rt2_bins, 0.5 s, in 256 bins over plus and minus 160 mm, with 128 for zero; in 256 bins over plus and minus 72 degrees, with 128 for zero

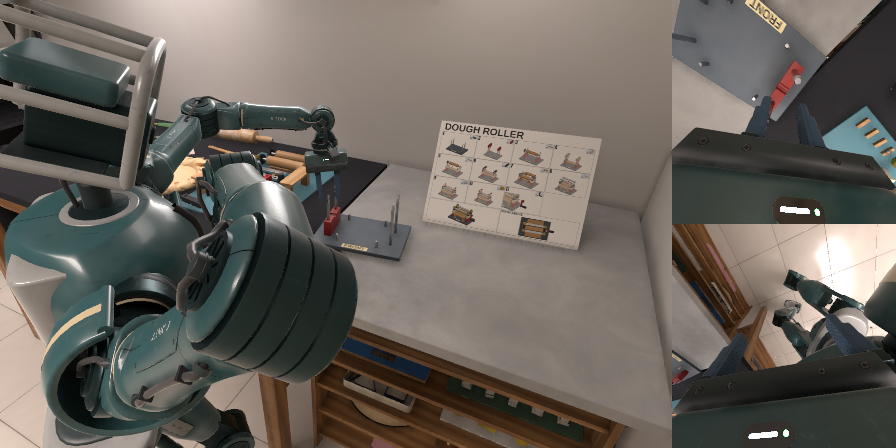R 200 -123 1133, 0 0 -100, -84 -54 0, 110. L 523 367 1016, 3 -13 -99, -94 33 -7, 35. Base. Camera 130 -619 1573, 33 79 -52, 92 -39 0

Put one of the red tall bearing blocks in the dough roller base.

0 128 128 128 128 128 128 0 118 179 129 110 131 159 177 128 128 128
